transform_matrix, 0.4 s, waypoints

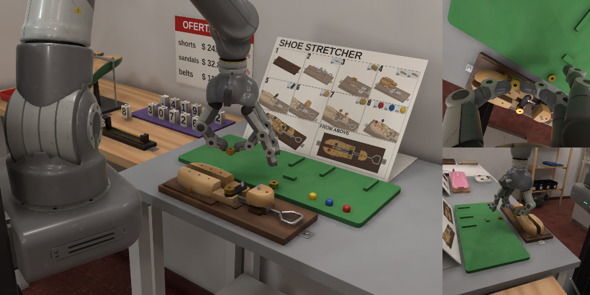R 480 125 90, 0 0 -100, 69 -72 0, 14, tips 0 -21 158, 30 95 176, 0 16 160, -30 95 176. Camera -159 -745 547, 53 75 -39, 82 -57 1
matrix: 0.720 0.694 0.003 0.480 0.694 -0.720 0.003 0.125 0.005 0.000 -1.000 0.090; gripper: 0.014; thumb: 0.000 -0.021 0.158; index: 0.030 0.095 0.176; middle: 0.000 0.016 0.160; ring: -0.030 0.095 0.176

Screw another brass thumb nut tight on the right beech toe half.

matrix: 0.056 0.998 -0.005 0.468 0.998 -0.056 -0.003 0.090 -0.003 -0.005 -1.000 0.088; gripper: 0.000; thumb: 0.000 -0.017 0.156; index: 0.030 0.096 0.175; middle: 0.000 0.009 0.157; ring: -0.030 0.096 0.176
